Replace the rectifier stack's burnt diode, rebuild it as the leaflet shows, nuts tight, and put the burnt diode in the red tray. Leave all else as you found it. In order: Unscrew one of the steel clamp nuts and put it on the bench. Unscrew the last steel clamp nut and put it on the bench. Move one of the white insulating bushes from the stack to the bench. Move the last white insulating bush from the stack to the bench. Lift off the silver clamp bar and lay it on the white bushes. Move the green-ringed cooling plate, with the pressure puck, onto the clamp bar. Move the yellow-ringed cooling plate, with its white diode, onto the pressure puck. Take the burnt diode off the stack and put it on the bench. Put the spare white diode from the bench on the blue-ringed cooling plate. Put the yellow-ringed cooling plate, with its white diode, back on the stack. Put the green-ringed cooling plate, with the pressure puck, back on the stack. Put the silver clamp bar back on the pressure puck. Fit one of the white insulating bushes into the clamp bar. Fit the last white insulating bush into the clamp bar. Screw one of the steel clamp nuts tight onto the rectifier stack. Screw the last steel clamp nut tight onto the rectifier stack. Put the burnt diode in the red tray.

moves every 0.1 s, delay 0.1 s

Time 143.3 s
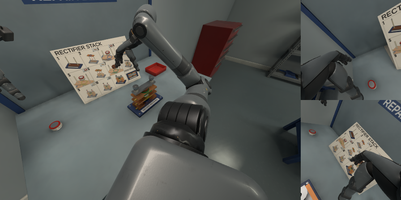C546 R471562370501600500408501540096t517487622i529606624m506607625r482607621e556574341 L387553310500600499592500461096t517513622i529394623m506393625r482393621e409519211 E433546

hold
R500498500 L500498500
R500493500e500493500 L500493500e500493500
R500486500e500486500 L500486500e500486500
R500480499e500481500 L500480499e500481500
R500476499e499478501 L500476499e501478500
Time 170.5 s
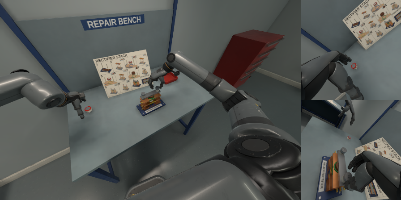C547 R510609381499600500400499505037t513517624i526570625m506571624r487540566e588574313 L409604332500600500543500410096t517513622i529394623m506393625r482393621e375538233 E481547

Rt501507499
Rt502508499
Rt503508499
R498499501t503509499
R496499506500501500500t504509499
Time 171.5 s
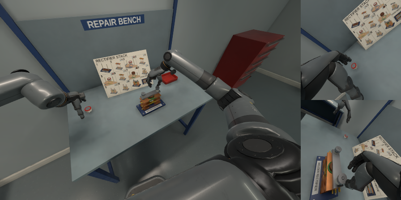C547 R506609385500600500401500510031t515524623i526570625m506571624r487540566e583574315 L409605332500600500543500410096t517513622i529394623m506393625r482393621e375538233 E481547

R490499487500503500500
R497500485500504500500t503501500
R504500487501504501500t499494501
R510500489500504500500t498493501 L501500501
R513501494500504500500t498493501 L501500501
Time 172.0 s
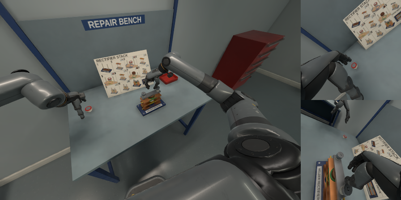C547 R503609380499600501401499516024t519530623i526570625m506571624r487540566e586575314 L409604332500600500543500410096t517513622i529394623m506393625r482393621e375538233 E481547

R516501500500504500500t498491501
R517501507500503500500t497489501
R516502514499503500500t495488501
R510502519500503500500t493488501
R501501521500503500500t491493500
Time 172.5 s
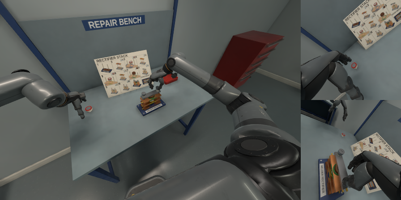C547 R510609381499600500403499523035t521520624i526570625m506571624r487540566e591575312 L409604332500600501543500410096t517513622i529394623m506393625r482393621e375538234 E481547

R490501516500503500500t493500499 L498501502
R486499510500503500500t499504500
R485498501500503500500t502506500
R486498495501504500500t504506500 L500499497
R489500490500504500500t506507500
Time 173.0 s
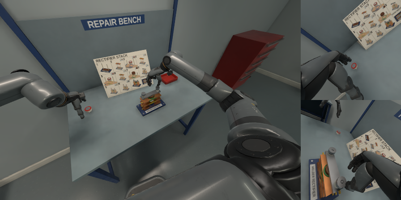C547 R504609386499600501404499529035t511520623i526570625m506571624r487540566e585575314 L409604332500600500543500410096t517513622i529394623m506393625r482393621e375538233 E481547

R492500485500503500500t507506500 L500500499
R500501482500504500500t508502500 L500500499
R508501484500504500500t506498501
R514500491500504500500t503496501
R516501498499504500500t500495501 L502499501
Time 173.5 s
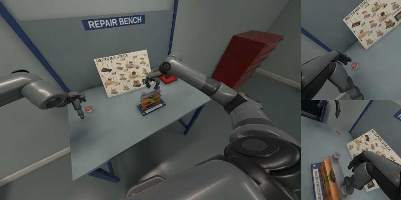C547 R505608380500600501406499535026t521528623i526570625m506571624r487540566e590576312 L409605332500600500543500410096t517513622i529394623m506393625r482393621e375538234 E481547

R516501505499504500500t498495500e510494495 L501500502
R514501510500503500500t496494500
R510500515501503500500t494494501
R504500519500503500500t493497500 L501500501
R495500518500503500500t493502500
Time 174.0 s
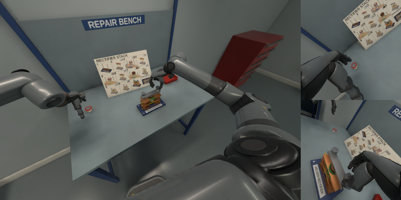C547 R511608384499600500409499541037t522517624i526570625m506571624r487540566e593574310 L409604332500600501543500410096t517513622i529394623m506393625r482393621e375538234 E481547

R488500514500503500500t494506499 L499501501
R484499506500503500500t496508499
R482499498501503500500t499509499 L498500498
R486499492501503500500t501507499
R490499487500503501500t504506500
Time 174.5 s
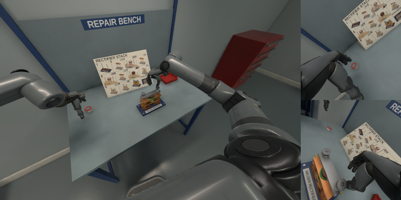C547 R505608387500600501412500547032t510522623i526570625m506571624r487540566e588574313 L409604332500600500543500410096t517513622i529394623m506393625r482393621e375538233 E481547

R498500484500504500500t506502500
R504501484500504500500t506498501
R510502488499504500500t505494502 L501499500
R516502493499504500500t503492502
R518502501500504500500t501489502 L502500501
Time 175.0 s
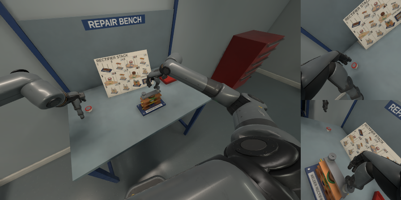C547 R506608381499600500415499553023t521531622i526570625m506571624r487540566e593575310 L409604332500600500543500410096t517513622i529394623m506393625r482393621e376538234 E481547

R518502508500504500500t498488502 L502500501
R514502514500503500500t494488501
R509502519500503500500t494491501
R499501518500503500500t493499500
R490500514500503500500t495503500 L498501501
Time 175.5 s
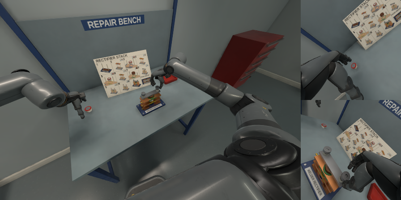C547 R511608386499600500419499558039t519516624i526570625m506571624r487540566e593574309 L409604332500600500543500410096t517513622i529394623m506393625r482393621e375538234 E481547

R486499507500503500500t496505499
R484498500500503500500t499506499 L498500497
R486500494500504500500t502506499
R489500489500504500500t504504500
R494500484500504500500t506501501
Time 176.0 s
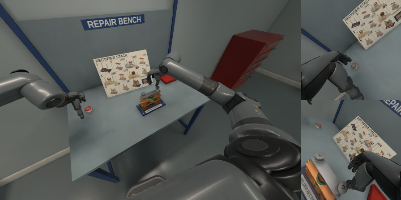C547 R504608387499600500423499563028t513526623i526570625m506571624r487540566e588576312 L409605332500600500543500410096t517513622i529394623m506393625r482393621e375538233 E481547

R503501483500504500500t505497501 L500499499
R510501487500504500500 L501499500
R515501492500503500500t501495501
R518501499500503500500t499495501
R517501504500503500500 L501500501
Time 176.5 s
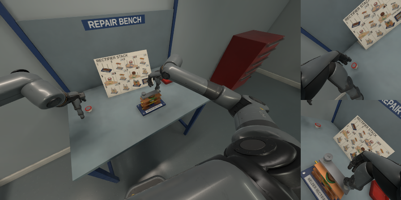C547 R508608381499600500427499568031t522524624i526570625m506571624r487540566e594576308 L409604332500600500543500410096t517513622i529394623m506393625r482393621e375538234 E481547

R512500505500502499500t495497500
Rt494501499
R500501502500500500500t496503499
Rt497504499 L499500500
Rt499505499
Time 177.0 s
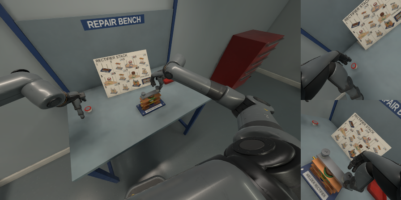C547 R511608382499600500428499570036t515518624i526570625m506571624r487540566e595575307 L409604332500600500543500410096t517513622i529394623m506393625r482393621e375538233 E481547

Rt500506499
Rt501507499
Rt501507499
R501500499t502502500i500495500m500495500
R504500495t502501500
R504500494500497500500i500495500m500495500
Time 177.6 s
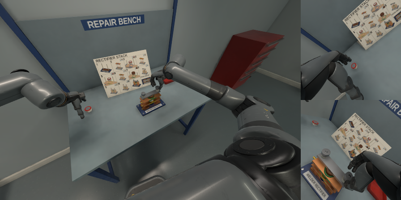C547 R511608382499600500428499570034t515520623i526569625m506570624r487540566e595575307 L409604332500600500543500410096t517513622i529394623m506393625r482393621e375538233 E481547

R503499496500491500500i500495500m500495500
R501499499500487500500i500495500m500495500
R500500500500485500500i500495500m500495500
R500500500500485500500t500503500i500499500m500499500
R501500500500485500500t501508499i500497499m500498499r500500498
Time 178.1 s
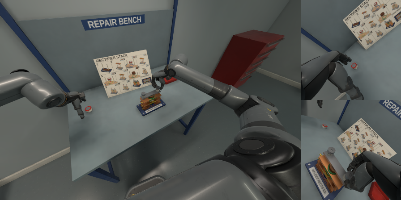C547 R512608381499600500417499556026t517520623i525563625m506562625r487540566e597574307 L409604332500600500543500410096t517513622i529394623m506393625r482393621e375538233 E481547

R502500499500485500500t501514497i500495497m500496497r500500497
R502499499500486500500t501514497i499493497m500494497r500500497
R501499500500489500500r500500497 L501500500
Rt501513497i499490497m500492497r500500497
Rr500500497 L500500499
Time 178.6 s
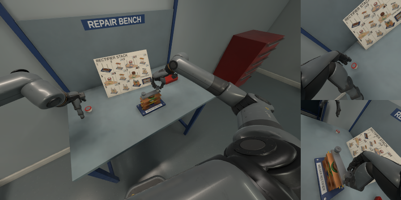C547 R512608380499600500406499533020t517526623i525563624m506562624r487540563e594574309 L409604332500600500543500410096t517513622i529394623m506393625r482393621e375538233 E481547

Rr500500497
Ri499490498
R501499500500496500500r500501497
R501499500501488500500
R501499500501483500500
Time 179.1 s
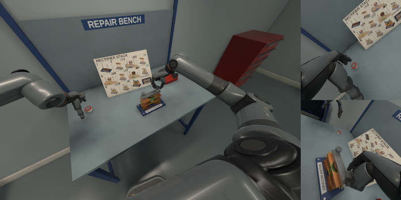C547 R512608381499600500404499528020t517526623i525562625m506561624r487541558e593574310 L409604332500600500543500410096t517513622i529394623m506393625r482393621e375538233 E481547

R501498500500482499500r500501499
R501497500500483499500
R501496500500486500500
R501491500500491500500
R501484500
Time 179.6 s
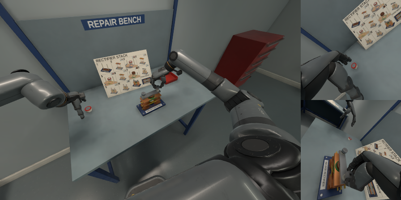C547 R512607380499600500400499500019t517526623i525562625m506561624r487542557e589573313 L409605332500600500543500410096t517513622i529394623m506393625r482393621e375538233 E481547

R497482497500501500500e501490503
R491487492500504500500
R481493485500508500500
R470498478500513500500
R463499473500516500500
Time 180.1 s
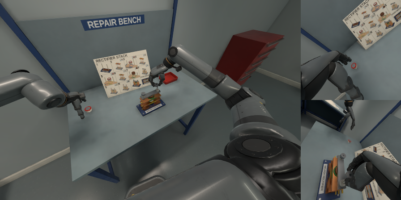C547 R508601377499600500400499503019t517525623i525562625m506561624r487542557e589571314 L409605332500600500543500410096t517513622i529394623m506393625r482393621e375538233 E481547

R459500469500517500500
R457500468500518501500
R456500467500519501500t502514497m500494498r500501500
R457500468499519501500
R458500469499518501500
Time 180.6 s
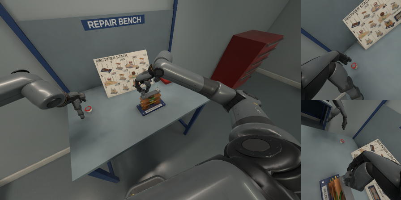C547 R487601361500600501406499535019t517525623i525562625m506561624r486542557e587574314 L409605332500600500543500410096t517513622i529394623m506393625r482393621e375538233 E481547

R462503473500517501500
R470509478500515501500
R480518484500510501500
R487529490
R493539495500501500500
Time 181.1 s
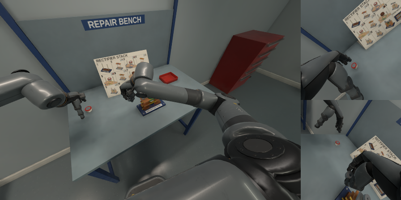C547 R468606348499600500420499560020t517525623i525561625m506560624r486543557e575583316 L409605332500600500543500410096t517513622i529394623m506393625r482393621e375538233 E481547

R497548499
R499552500
R500553500
R501546500
R501536500
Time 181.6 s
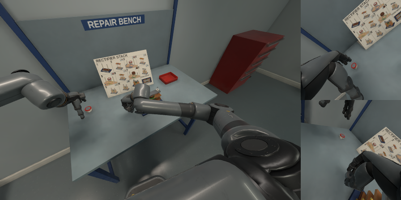C547 R467630347499600500420499560020t517525623i525561625m506560624r486543557e574591311 L409605332500600500543500410096t517513622i529394623m506393625r482393621e375538233 E481547

R500522500
R500510499
hold
hold
hold
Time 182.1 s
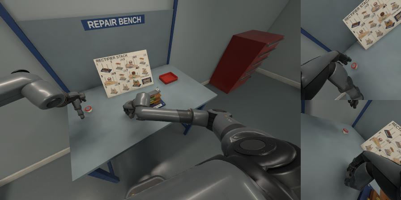C547 R467640347499600501420499560020t517525623i525561625m506560624r486543557e574596308 L409605332500600500543500410096t517513622i529394623m506393625r482393621e375538233 E481547

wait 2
R500502501
R500504501499501501500
R501505500498501501500
R501505500
R501505501
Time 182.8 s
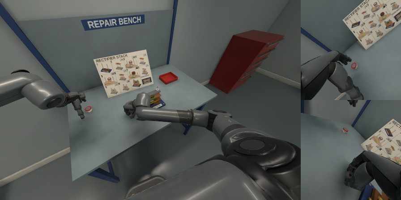C547 R467643347498600499421499561020t517525623i525561625m506560624r486543557e574596307 L409605332500600500543500410096t517513622i529394623m506393625r482393621e375538233 E481547

R500506500
R500506500
R500506500
R500500500
hold
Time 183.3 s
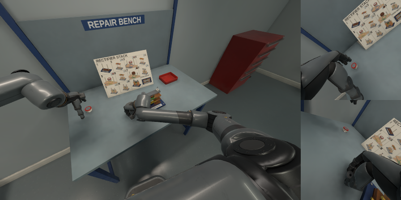C547 R467644347498600499421499561019t517525623i525561625m506560624r486543557e574597307 L409605332500600500543500410096t517513622i529394623m506393625r482393621e375538234 E481547

hold
Rm500495499
hold
hold
Rt501509498i500495498m500497498
R501501500t500501500i500499500m500499500
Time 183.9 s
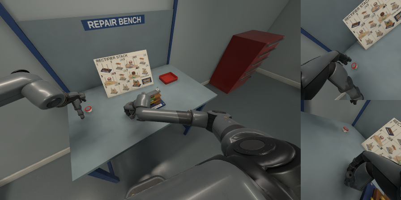C547 R467644347498600499421499561020t517525623i525561625m506560625r486543557e574597307 L409605332500600500543500410096t517513622i529394623m506393625r482393621e375538233 E481547

Rt500499500i500501500m500501500
R500500500t500499500i500501500m500502500
R500500500t500498500i500502500m500502500
R500497500t500498500i500502500m500503500
R500487500t500493500i501510500m500510500r500499503
R500475500t500495500m500510500r500498506
R500463500t500498500r500497507
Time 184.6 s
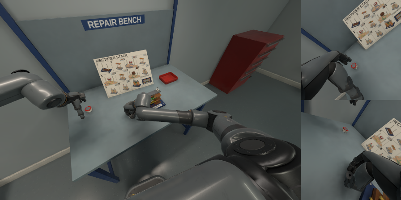C547 R467642347498600499421499561030t517521623i525567625m506566625r486543557e574596307 L409605332500600500543500410096t517513622i529394623m506393625r482393621e375538233 E481547

R501455500t500502500r500499506
R503450502
R506450505t500502500r500500502
R511454510499501500500
R516460514499504500500r500500501
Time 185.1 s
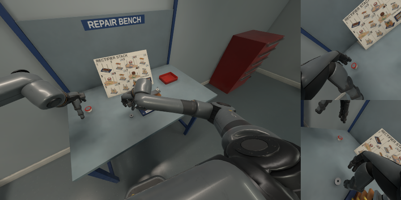C547 R468618348498600499421499561037t517520623i526574625m506573625r487541566e575588313 L409605332500600500543500410096t517513622i529394623m506393625r482393621e375538233 E481547

R517470514500509500500r500500501e508484505
R516480513500514499500
R516487513500517499500
R515490513500518499500
R516493514500518499500
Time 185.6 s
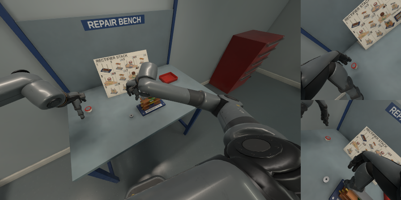C547 R477604356498600499434499575037t517520623i526574625m506573625r487540567e579581315 L409605332500600500543500410096t517513622i529394623m506393625r482393621e375538233 E481547

R518494515500517499500
R519496515500516499500
R518498515500515499500
R515499513500512499500
R511499510501509499500
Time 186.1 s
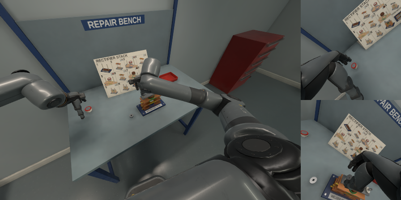C547 R486601364499600499460500592037t517520623i526574625m506573625r487540567e580580315 L409605332500600500543500410096t517513622i529394623m506393625r482393621e375538233 E481547

R506500506501505499500
hold
hold
R500499499500500500500
hold
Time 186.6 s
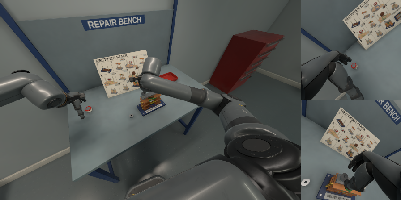C547 R489601367500600500468500595037t517520623i526574625m506573625r487540567e580580315 L409605332500600500543500410096t517513622i529394623m506393625r482393621e375538233 E481547

R500500500
hold
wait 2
R499509500t500505500i499493499m500494499
R499518500
R499522500i499494500m500495500
